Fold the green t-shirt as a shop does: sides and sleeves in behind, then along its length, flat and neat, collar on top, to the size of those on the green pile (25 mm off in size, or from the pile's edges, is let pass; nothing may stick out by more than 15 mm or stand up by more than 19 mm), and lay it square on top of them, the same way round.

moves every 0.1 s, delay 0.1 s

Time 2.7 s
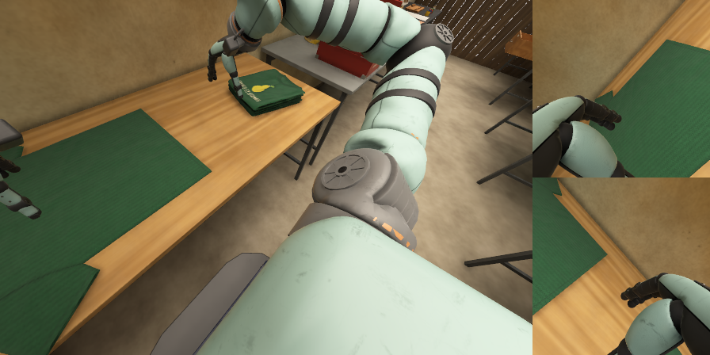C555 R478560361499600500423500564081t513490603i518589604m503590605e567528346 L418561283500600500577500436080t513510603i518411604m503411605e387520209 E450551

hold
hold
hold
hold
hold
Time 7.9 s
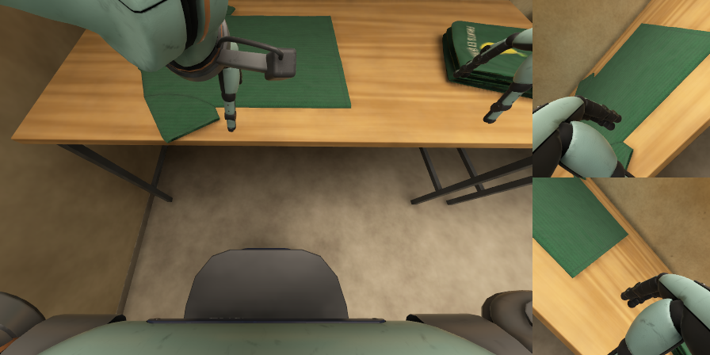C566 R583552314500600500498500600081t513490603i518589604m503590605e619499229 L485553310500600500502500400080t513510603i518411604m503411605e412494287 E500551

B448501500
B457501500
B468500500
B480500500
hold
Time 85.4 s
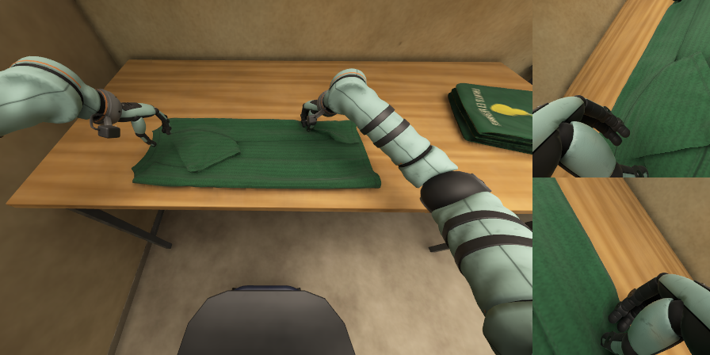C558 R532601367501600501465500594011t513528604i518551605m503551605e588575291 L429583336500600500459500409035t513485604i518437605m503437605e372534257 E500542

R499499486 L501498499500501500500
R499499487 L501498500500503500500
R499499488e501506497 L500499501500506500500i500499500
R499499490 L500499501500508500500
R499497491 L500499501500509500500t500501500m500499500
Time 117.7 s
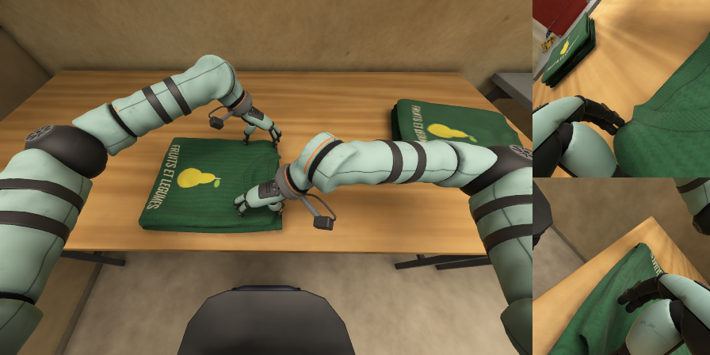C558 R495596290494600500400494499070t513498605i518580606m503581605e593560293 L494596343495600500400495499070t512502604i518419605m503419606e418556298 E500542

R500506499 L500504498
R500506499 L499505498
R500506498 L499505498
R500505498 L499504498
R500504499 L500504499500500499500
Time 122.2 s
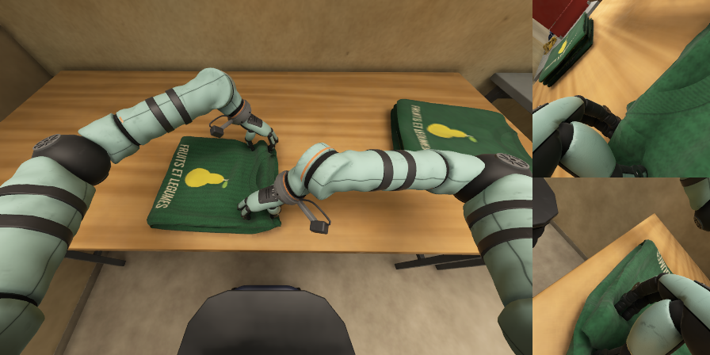C558 R495601290495600500400495499046t512509604i518567605m503567605e593564292 L494601342497600500400497499038t513485604i518434605m503434605e417559297 E500542

Rt501514499i500493500m500496499 Lt500496500i500502500m500501500
R500501499500500499500t502525496i500486498m500493499 Lt501485498i500507499m500503499
Rt503532491i499481495m500489497 L499500500t502475494i500513498m500506499
Rt502526492i499482495m500488498 L499500500500500499500t503469489i499518495m500509497
Rt502519493i499485496m500489498 Lt503475490i499516495m500510497
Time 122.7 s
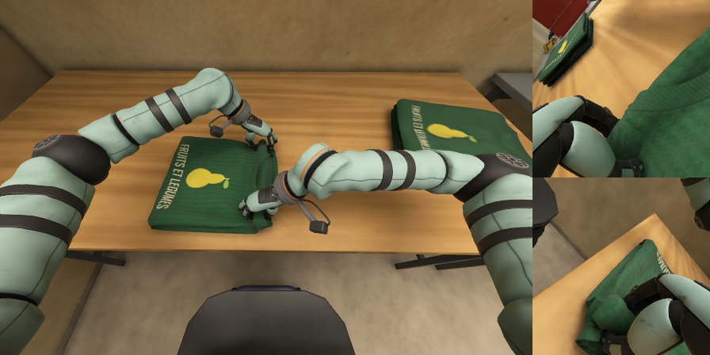C558 R495601290495600500400495499015t514531601i517555604m503560603e593564292 L493601342497600500400497499019t513472602i518443604m503438605e417559297 E500542

R500500499i500486496m500491498 Lt502481492i499513496m500509498
Ri500486496m501491499 Lt502484494m500506499
Rt503518493i500485495m501491498 Lt502482492i500514496m500506499
Lt502481492m501507499
Rt503519492i499484495m500491498 Lt502480491i500515495
R500501499500500499500t503519491i499483494m500490497 L500499499i500516495m501508498
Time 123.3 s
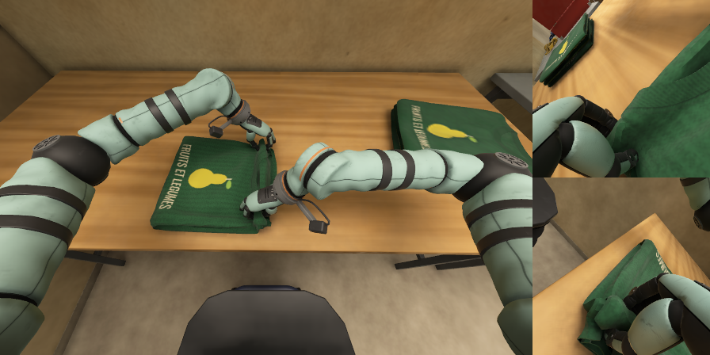C558 R494601290495600500400495499009t513532602i517553604m504555604e592564293 L493601342498600500400498499009t514467602i517446604m504445604e417560297 E500542

Rt503520491 L500499499500500499500t502479490i500517494
Ri500483493m500490497 Lm500508497
Lt502478490
Rt503521490i501483493
Ri501482493 Lm500508497
Lt502478489i498517493
Lm500509497
Rm501490497
hold
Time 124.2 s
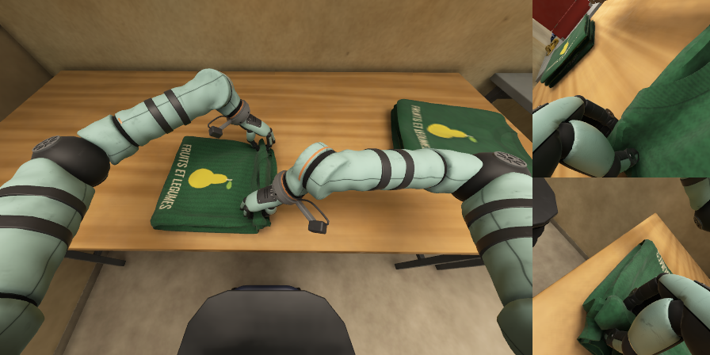C558 R494601290495600501400496499008t513532602i517552605m503553605e592564293 L493601342499600500400499499008t514467603i518446605m504446604e416560297 E500542

Rt503522490
hold
hold
Ri500482493
R501501499499500499500
hold
hold
Rm501489496
hold
hold
Rm500490496
R501502499
hold
hold
L500500500
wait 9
R500498499500500499500 L499496499
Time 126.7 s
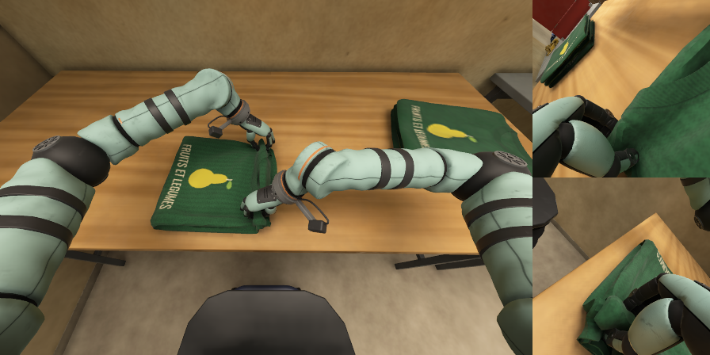C558 R494601290496600500400496499008t513532602i516552605m503552605e592563293 L493601342499600500400499499008t514467603i518446605m504446604e416560297 E500542

R499493499 L498492499
R498489499500500498500i500481492 L498488500
R496487499t503523489 L497485499500500499500t502477489i499518494
R495485499500500498500 L496484498
R495484499500500498500i503482493 L496484499i499518493
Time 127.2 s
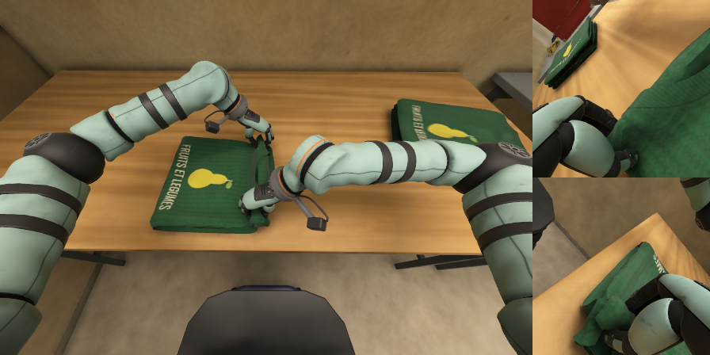C558 R493597290498600500400498498008t512531603i513552604m503552605e590559295 L492597342499600500400499499007t514467603i518446605m504447604e415558296 E500542

R494483499 L495483499t502476488i499519493m500509497
R493483499 L494483499
R493484499m501490496 L494484499
R493485499 L494485499
R493486498e492495504 L493486499i501519492
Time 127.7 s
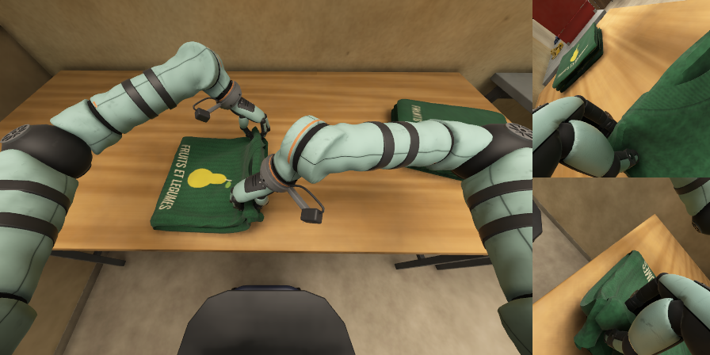C558 R490589290500600500400500498008t512531603i514552605m503552605e585552298 L489589342500600500400500499007t513467603i515447605m503447605e413553296 E500542

R493487498i502481492e492496503 L493487499e496491499
R494489499e493496503 L494489499
R495490499 L495490499
R497494499
R499497499t504524489 L499497499
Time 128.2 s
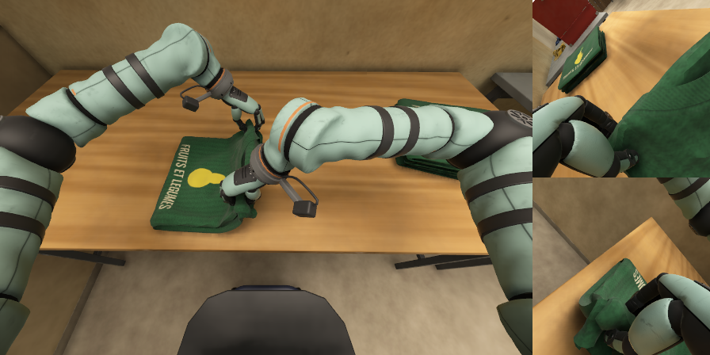C558 R486583289500600500400500498007t512531603i513551605m504551605e582548300 L486582342500600500400500499007t513467603i515447605m503447605e410549295 E500542

hold
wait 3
R501499499
R502499499
hold
hold
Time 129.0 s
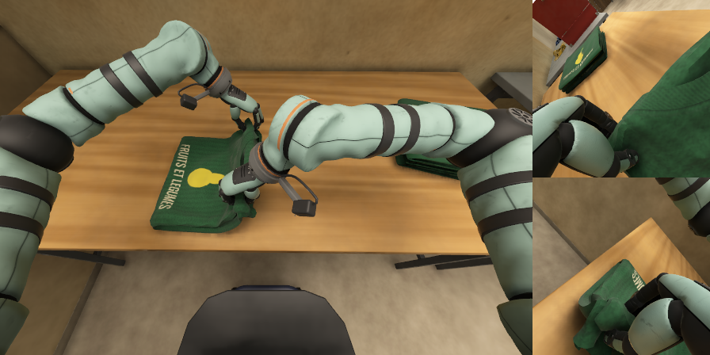C558 R487582289500600500400500498008t512531603i514551605m504551605e582548300 L486582342500600500400500499007t513467603i515447605m503447605e410549295 E500542

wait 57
R500497498 L501497499
R500491498e501488497 L501490498501499500500e504497498
R500483498501500500500e502474493 L500481498e506491495
R500476497e502467490 L500474497501500500500e509484493
R500472497e502467489 L500472497e511481494
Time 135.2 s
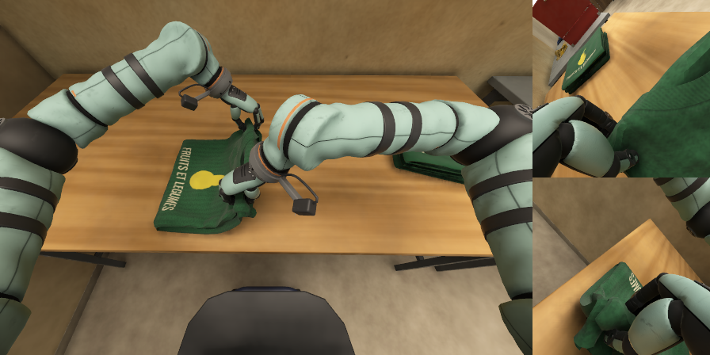C557 R486582291500600501400500498008t512531603i514551605m504551605e582545300 L486582343500600501400500498007t513467603i515447605m503447605e410550296 E500542

R501474499e502470490 L500474499e511480494
R501478500e501474491 L500478500e510482494
R500480500e501477491 L501481500e510483495
R500481499e500478491 L500481500e510483494
R500480499e500478491 L500480499e511483494
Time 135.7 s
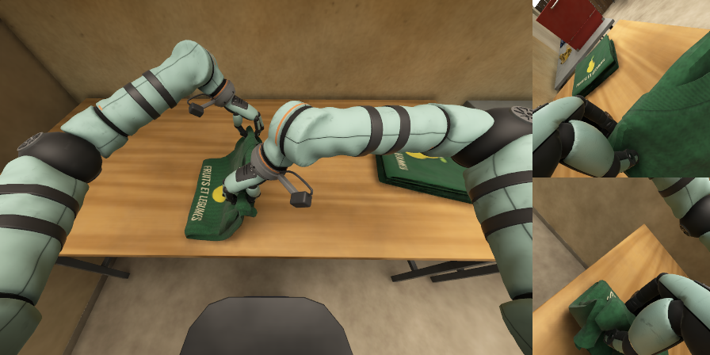C553 R486584299500600501400500499008t512531603i514551605m504551605e582543303 L486583352500600501400500499007t513467603i515447605m503447605e415554301 E500542

R500480499e500478491 L500480499e511483494
R501484499e500481492 L501484499e512485494
R501491500e500488494 Le511491496
R500497500 L500499500499500500500
hold
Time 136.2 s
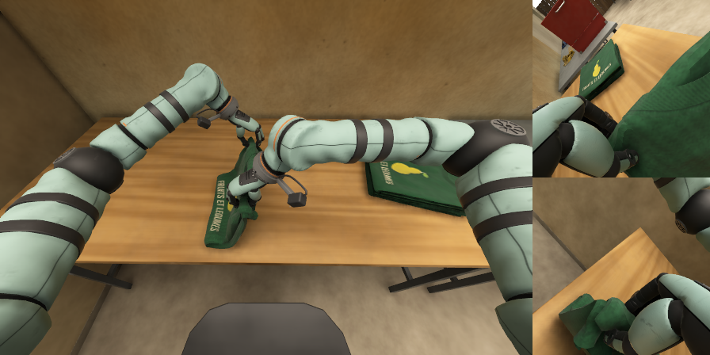C549 R487589307500600501400500499008t512531603i514551605m504551605e583546306 L486589359500600501400500499007t513467603i515447605m503447605e420559305 E500542

hold
R500497499500500500500
hold
hold
hold
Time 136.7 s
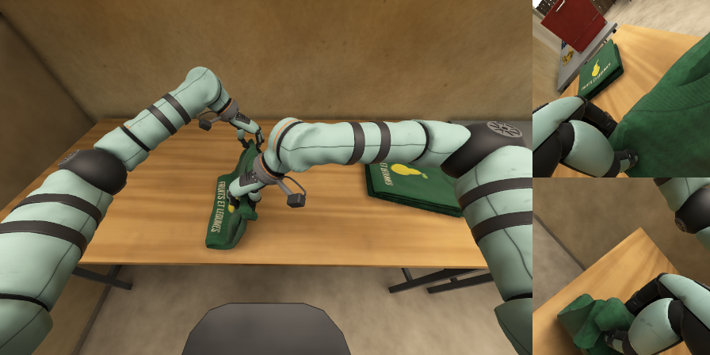C550 R486590307500600500400500499008t512531603i514551605m504551605e583546306 L486590359500600500400500499007t513467603i515447605m503447605e420560305 E500542

hold
hold
hold
hold
hold
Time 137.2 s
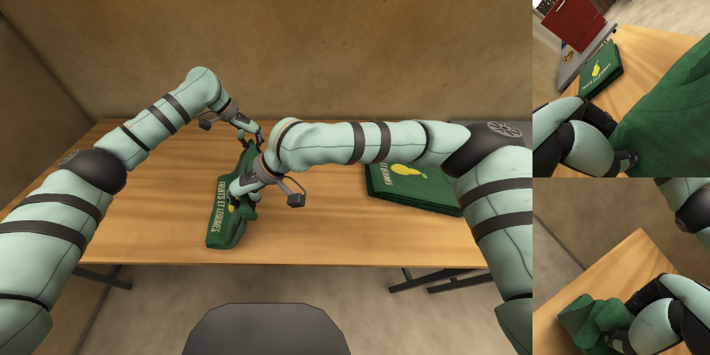C549 R486590307500600500400500499008t512531603i514551605m504551605e583546306 L486590359500600500400500499007t513467603i515447605m503447605e420560305 E500542

hold
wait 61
R499497499 L499497499
R496493498 L496492499
R493488498 L491487498500499500500
R490484498500499500500 L487483498
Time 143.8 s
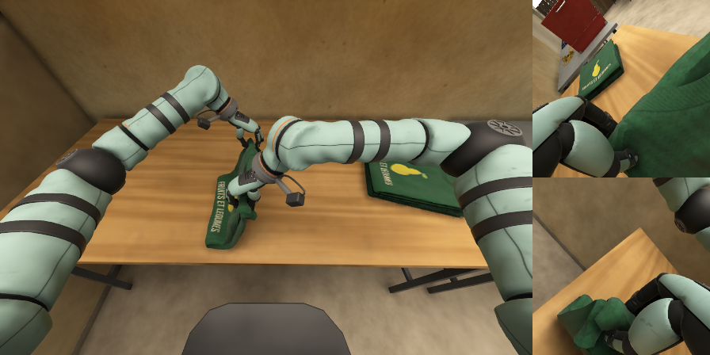C549 R486589307500600500400500499008t512531603i514551605m504551605e582545306 L485588360500600500400500499007t513467603i515447605m503447605e419559305 E500542

R488481498 L485481498500499500500
R486480499500499500500 L484480498501498500500
R484480499 L482479499
R483481499500499500500 L480479499500499500500
R482481499 L478481499500498500500
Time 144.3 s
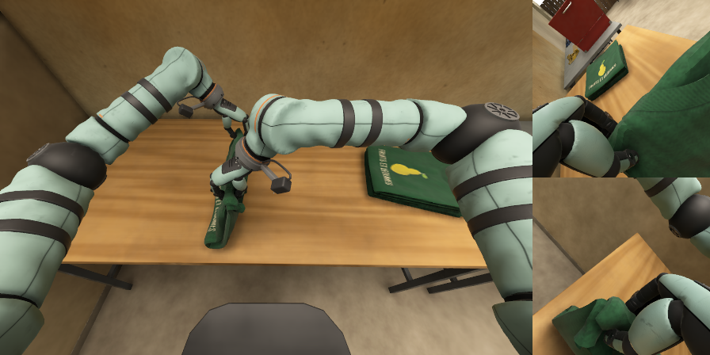C549 R479580307500600500400500497008t512531603i514551605m504551605e575539308 L477579359500600501400500496007t513467603i515447605m503447605e413554303 E500542

R480482499500498501500 L476483499500498500500
R479484499500498501500 L475484499500498500500
R478486500500498500500 L474486499500498500500
R477488500500498500500 L473488500500498500500
R476489500500498501500 L472490500500498500500
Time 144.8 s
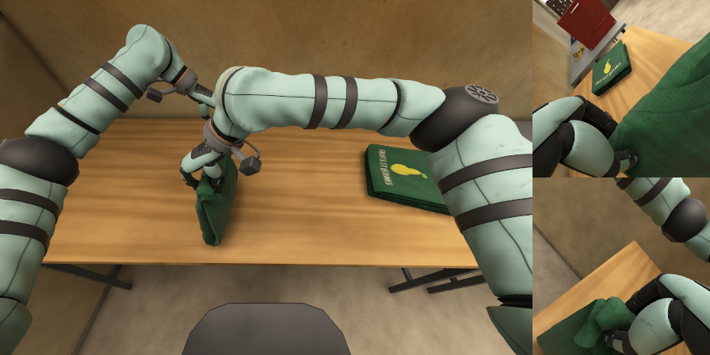C549 R467571307501600499400501493008t512531603i514551605m504551605e563534309 L463571359500600501400500493007t513467603i515447605m503447605e405550300 E500542

R475490500501498501500 L472490500500498501500
R475490501501498501500 L472490500500498501500
R475491501500498500500 L472491500500498500500
R475492501500498500500 L471492501500497500500
R475493501501498501500 L472493501
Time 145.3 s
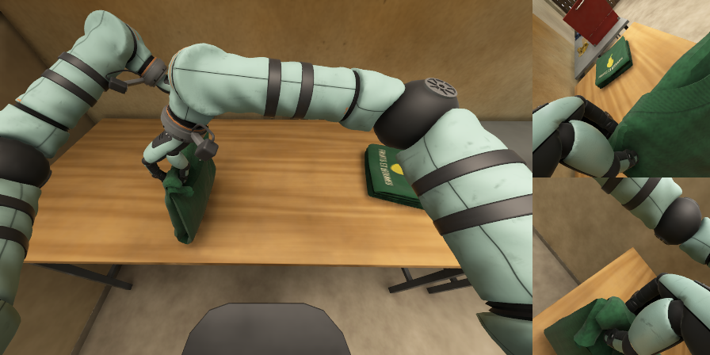C549 R453567308501600499401501489008t512531603i514551605m504551605e548532308 L447566360500600501401500489007t513467603i515447605m503447605e399547296 E500542

R476493501 L473494501500498501500
R477494501501499501500 L474494501
R479495501501498501500 L477495500500498500500
R481497501 L478496500
R483498501500499500500 L480497501500498501500
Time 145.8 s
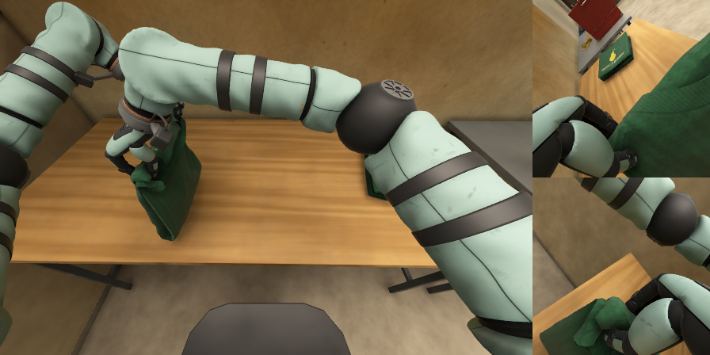C549 R440564309500600500401500486007t512531603i514551605m504551605e534531305 L432564361500600501401500486007t512467603i515447605m503447605e395545293 E500542

R485498500 L484498500
R492498499 L492498499
R499498499501500501500 L499498499500500500500
hold
hold
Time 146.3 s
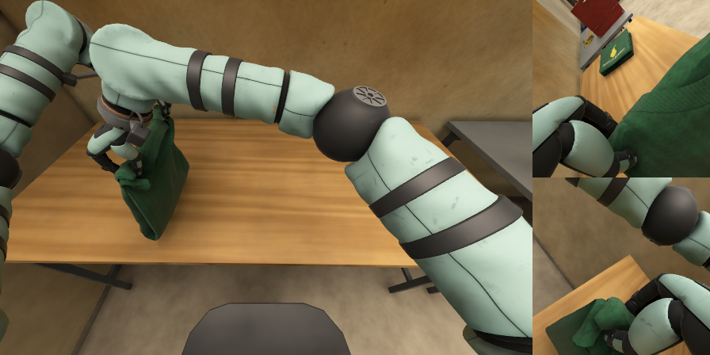C549 R433564310501600500401501485007t512531603i514551605m504551605e526532302 L425564362500600500401500484007t512467603i515447605m503447605e394544292 E500542

hold
hold
R501498498
L502497498
hold
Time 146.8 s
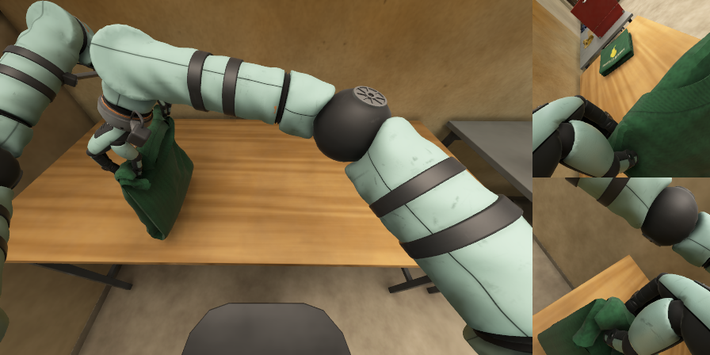C549 R433564310500600500401500485007t512531603i514551605m504551605e526532302 L425564362500600500401500484007t512467603i515447605m503447605e394544292 E500542

hold
hold
hold
hold
hold
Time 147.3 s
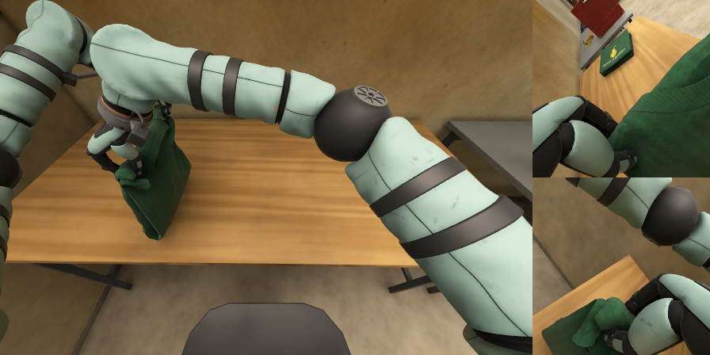C549 R433564310500600500401500485007t512531603i514551605m504551605e526532302 L425564362500600500401500484007t512467603i515447605m503447605e394544292 E500542

R502498498 L501498498
hold
B502496498
B504488495
B507481492
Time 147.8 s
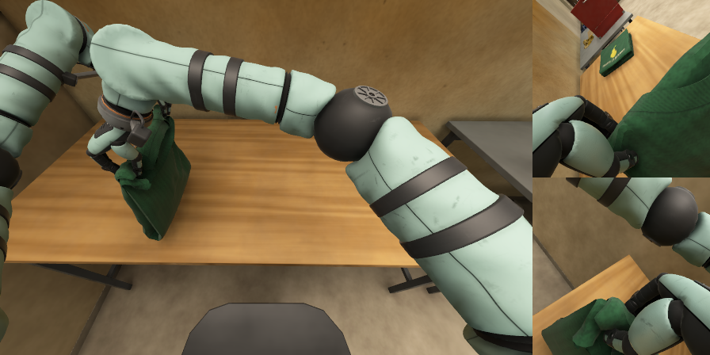C549 R433564310500600500401500485007t512531603i514551605m504551605e527532302 L425564362500600501401500484007t512467603i515447605m503447605e395544293 E500542

B509474488
B512466485
B514459482
B516454480
B517449478
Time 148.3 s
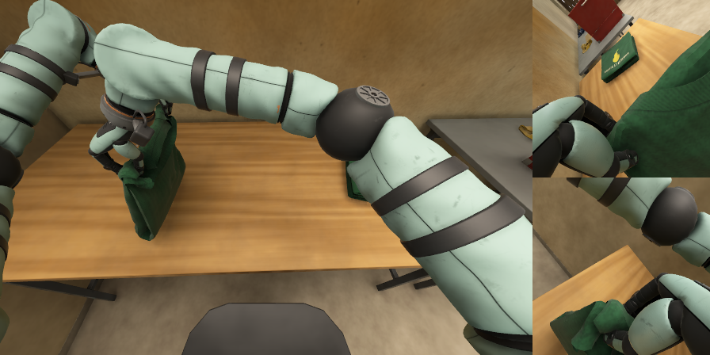C549 R434564310500600500401500485007t512531603i514551605m504551605e528532302 L426564362500600500401500484007t512467603i515447605m503447605e395544293 E500542

B519444476
B520441474
B521438472
B522435471
B522433471
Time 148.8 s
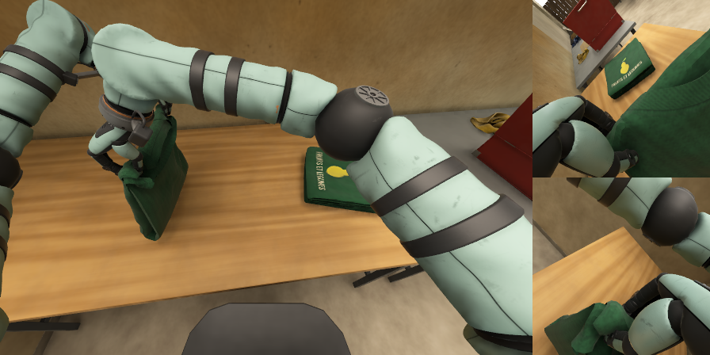C549 R433564310500600500401500485007t512531603i514551605m504551605e527532302 L425564362500600500401500484007t513467603i515447605m503447605e395544292 E500542

B522433471
B522434471
B522435471
R500498498 B521437472
Lt503475487 B520441474
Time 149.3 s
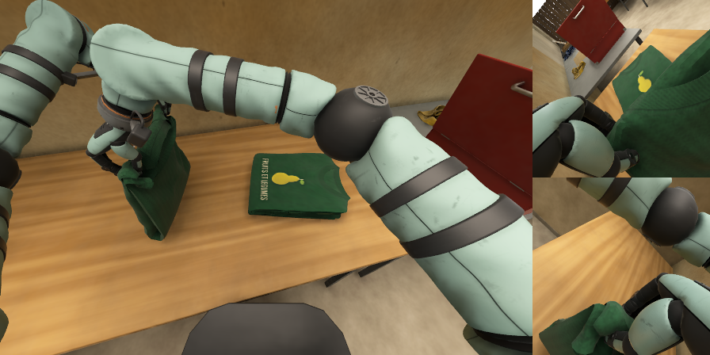C550 R433564309500600500401500485007t511531603i514551605m504551605e526532302 L425564361500600500401500484007t514467603i515447605m503448605e394544292 E500542

B519445476
B517450478
B515455480
B513461483
B511468486
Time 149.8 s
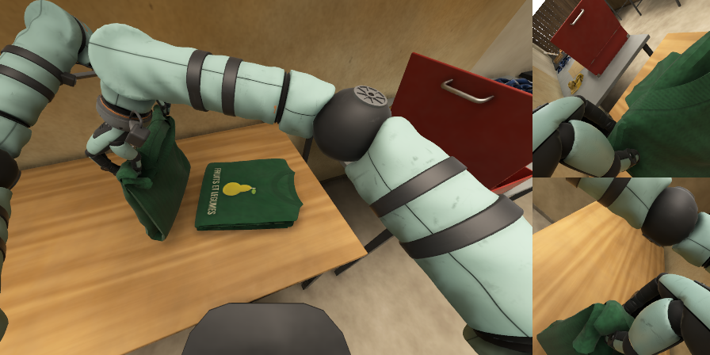C550 R433564309500600500401500485007t511531603i514551605m504551605e525532301 L424564361500600500401500484007t514467603i515447605m503448605e393544292 E500542

B509475488
B507481492
B504489496
hold
hold
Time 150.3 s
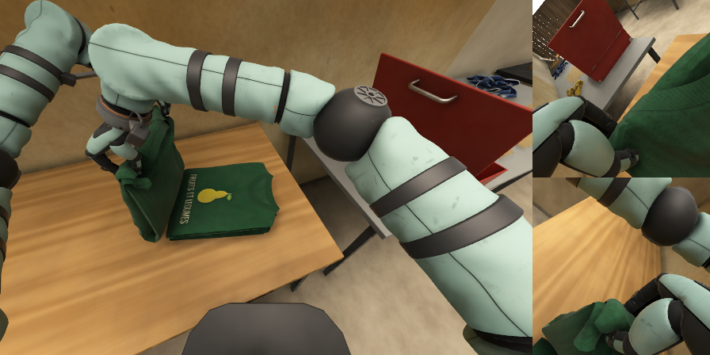C550 R433564309500600500401500485007t511531603i514551605m504551605e525532301 L424563361500600500401500484007t515467603i515447605m503448604e393544292 E500542

B500500500
hold
hold
hold
hold
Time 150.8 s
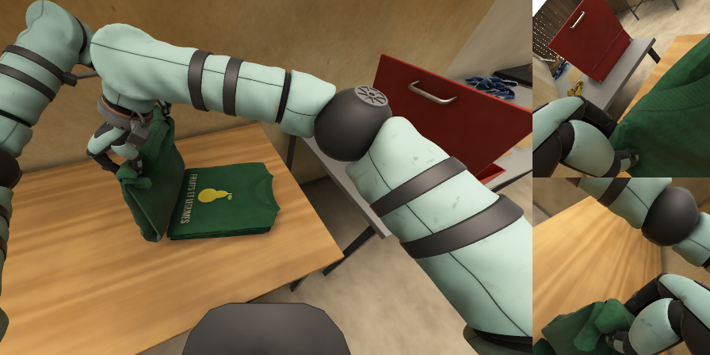C549 R433564310500600500401500485007t511531603i514551605m504551605e527532302 L425564362500600500401500484007t515467603i515447605m503448604e394544293 E500542

hold
hold
hold
hold
hold
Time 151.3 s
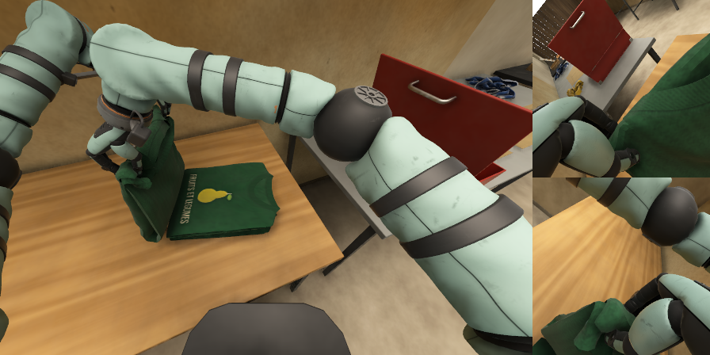C549 R433564310500600500401500485007t511531603i514551605m504551605e527532302 L425564362500600500401500484007t515467603i515447605m503448604e394544292 E500542

hold
hold
R505500499 L505499499
R509501500 L509501500
R512502501500501500500 L512502501500501500500
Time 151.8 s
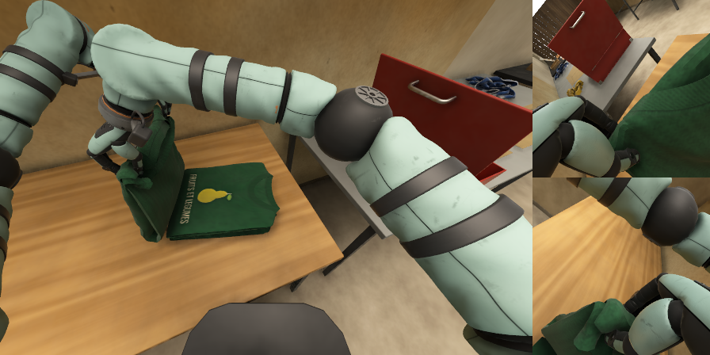C549 R434564310500600500401500485007t511531603i514551605m504551605e527532302 L425564362500600500401500484007t515467603i515447605m503448604e394544293 E500542

R513503501 L514502501
R513504501500501500500 L514502501500501500500
R512504500500501500500 L513503501500501500500
R513505501500501500500 L513505501500501500500
R513506501 L514506500500501500500
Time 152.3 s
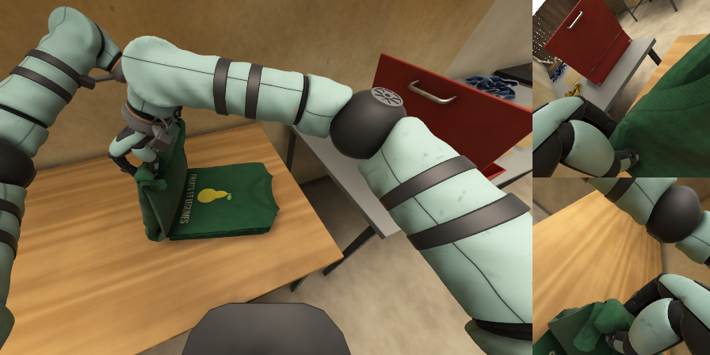C549 R440567311500600500401500486007t511531603i514551605m504551605e534534305 L432566363500600500401500486007t515467603i515447605m503448604e397545295 E500542

R513508501 L514507500
R513509500 L514508501
R513511500 L514509500
R513512500 L513511500
R513513500 L513513500
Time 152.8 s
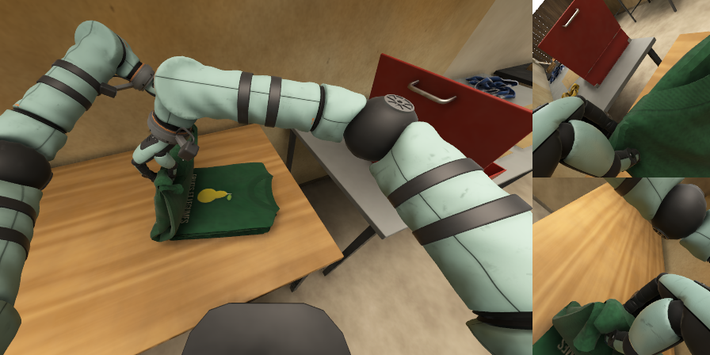C549 R446572312500600500401500487007t511531603i514551605m504551605e541537307 L439571364500600500401500487007t515467603i515447605m503448604e399549296 E500542

R512513500 L513514500
R513514500 L513514499
R513515500 L513515499
R513515500 L513515500
R513514500 L514513500
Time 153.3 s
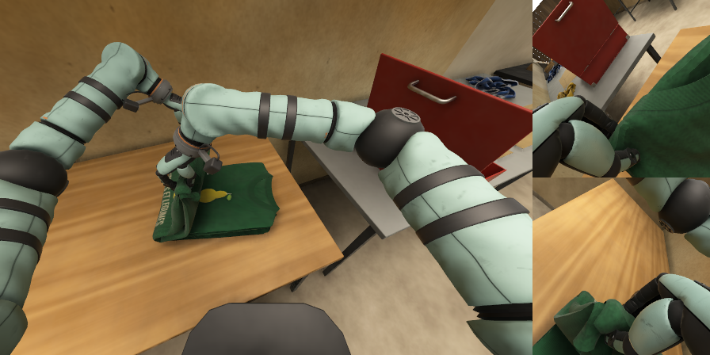C549 R453581313500600500401500487007t511531603i514551605m504551605e548543309 L445580365500600500401500487007t515467603i515447605m503448604e401554297 E500542

R514513500 L514514500
R514513500 L514514500
R514514500 L514513500
R514514500 L513513500
R513513500 L513514500
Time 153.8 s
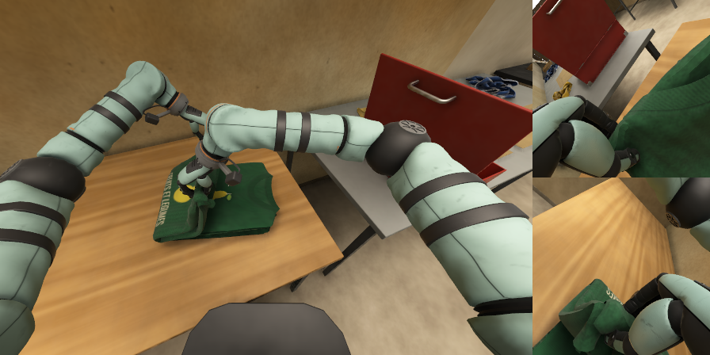C549 R460590314500600500401500487007t511531603i514551605m504551605e555549310 L452589366500600500401500487007t515467603i515447605m503448604e405559298 E500542

R513512500 L513513500
R513513501 L513512500
R513512500 L513512500
R512512500 L513512500
R512511500 L512511500
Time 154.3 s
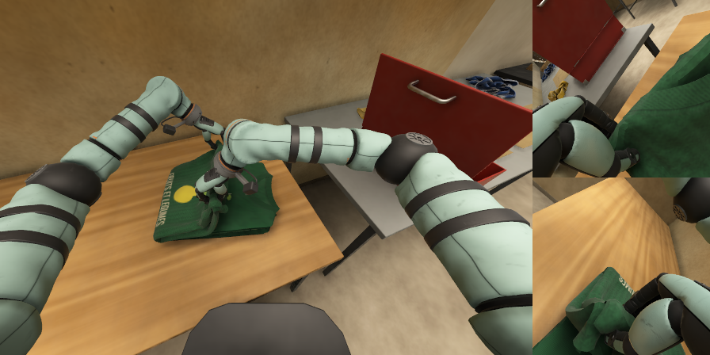C549 R466598315500600500401500487007t511531603i514551605m504551605e561554309 L459597367500600500401500487007t515467603i515447605m503448604e409563300 E500542

R512511500 L511511500
R511510500 L511510500
R510509500 L511509500
R510509500 L511509500
R509508500 L509508499
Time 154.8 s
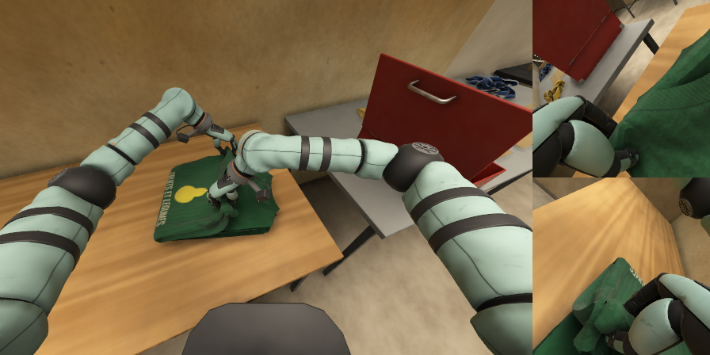C549 R472604316500600500401500487007t511531603i514551605m504551605e566559308 L465604368500600500401500487007t515467603i515447605m503448604e413567301 E500542

R508507499 L508507499
R508506499e506502499 L508506500
R507505500 L507505500
R504503500 L504502499
hold
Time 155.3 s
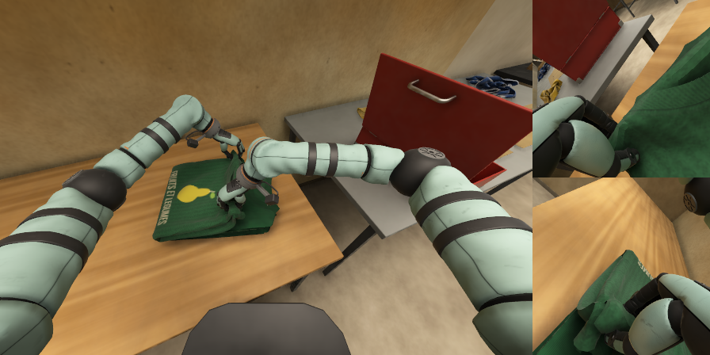C550 R476609316500600500401500487007t511531603i514551605m504551605e570561308 L469609368500600500401500487007t515467603i515447605m503448604e416569301 E500542

hold
hold
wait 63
R503499499 L503499499
R506500500 L506500500
R508501500 L508501500
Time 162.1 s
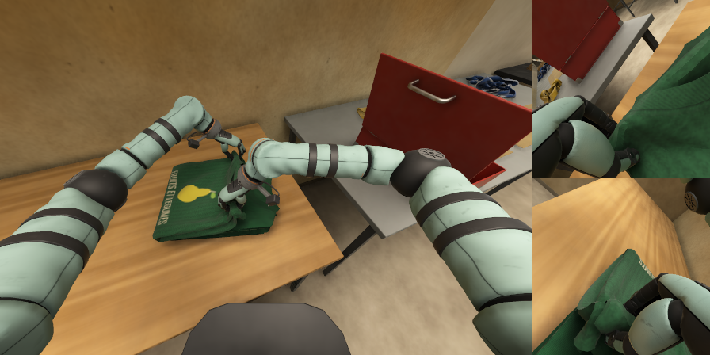C550 R477609316500600500401500487007t511531603i514551605m504551605e571561307 L470609368500600500401500487007t515467603i515447605m503448604e417569301 E500542

R509502500 L509502500
R509503501 L509503500
R509504501 L509503500
R509505500 L509504500
R509505500 L509505500
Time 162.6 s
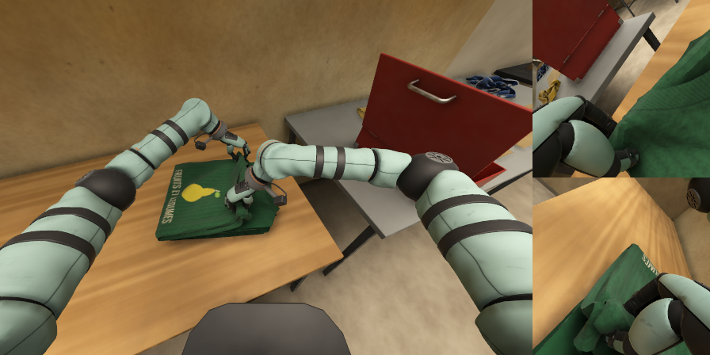C550 R481611317500600500401500487007t511531603i514551605m504551605e574563306 L474611369500600500401500487007t515467603i515447605m503448604e421570302 E500542

R508506500 L508505500
R507506500 L508505500
R507506500 L506505499
R506506499 L505506499
R505505499 L505505499
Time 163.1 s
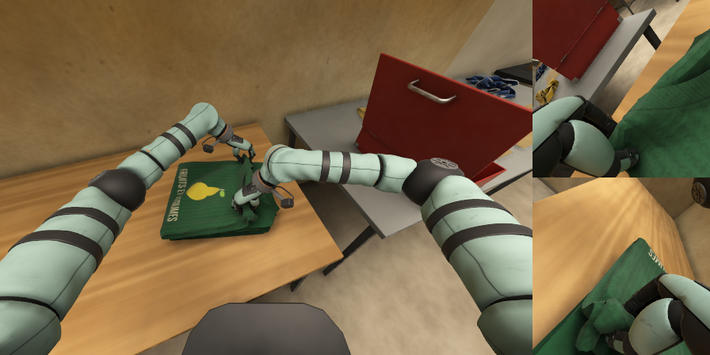C550 R485615318500600500401500487007t511531603i514551605m504551605e578565305 L478615370500600500401500487007t515467603i515447605m503448604e425571303 E500542

R504504499 L504503499
L502501499
hold
hold
hold
hold
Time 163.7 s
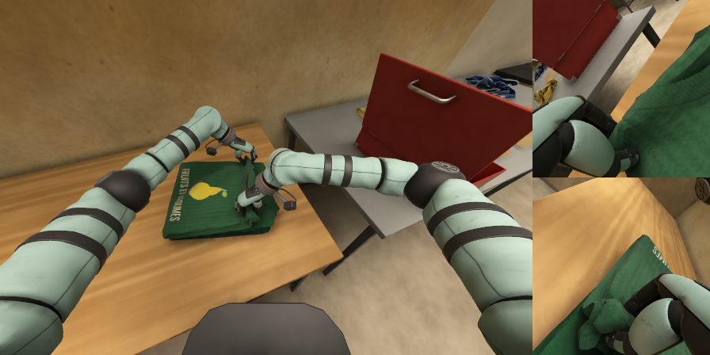C549 R486617318500600500401500487008t511531603i514551605m504551605e579566304 L479617370500600500401500487007t515467603i515447605m503448604e426572303 E500542

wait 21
L501499498
R501500499 L501500498
R501502499500501501500 L501501499
R502502499500501502500 L501502499500500501500
R502502499500500502500 L501502498
R501503499 L501502498
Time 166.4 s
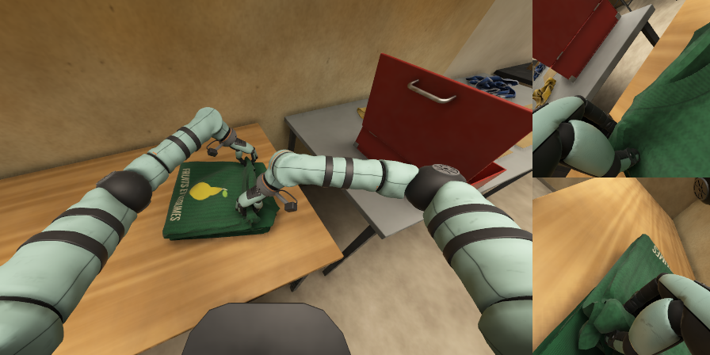C549 R487619318498600500401498487008t511531603i514551605m504551605e580568304 L480619370499600500401499487007t515467603i515447605m503448604e427572303 E500542

R501503499500500501500 L501502499500500501500
hold
hold
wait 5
R501500499 L501500499
R501501499 L501501499
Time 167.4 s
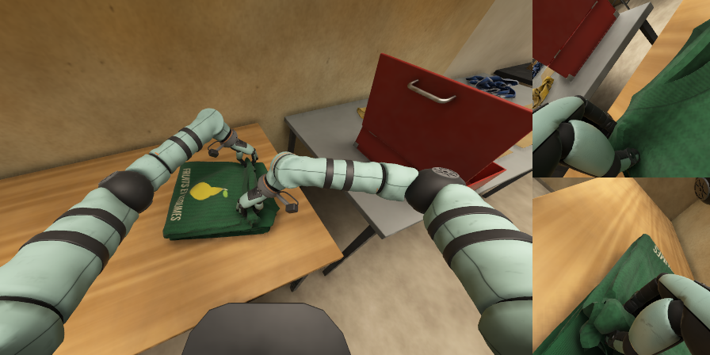C549 R487620318497600500401497487008t511531603i514551605m504551605e580569303 L480620370498600500401498487007t515467603i515447605m503448605e428572303 E500542

R501501499 L501501498
R501501499 L501500498
hold
hold
hold
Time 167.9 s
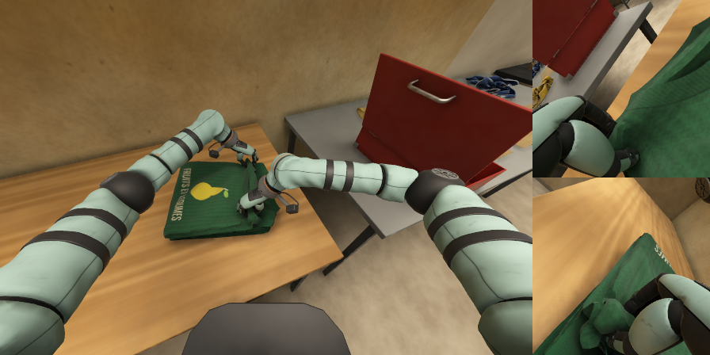C549 R487621318497600500401497487008t511531603i514551605m504551605e581570303 L480621370498600500401498487007t515467603i515447605m503448605e428573303 E500542

R501499499 L502499499
R502500499 L503500499t502476488
R503500499500500501500t504518493i503486495m500493497 L503500499t501482492i502514495m500506498
R503499499t503504499i503494498m500499499 L503499499t499497499i502505499m500501500
R503499500t502493501i503504500m500504500 L503499499t498509501i502497500m500496500
R503500500t501494501i502503500m500502500 L503499499t497508501i501499500m500498500
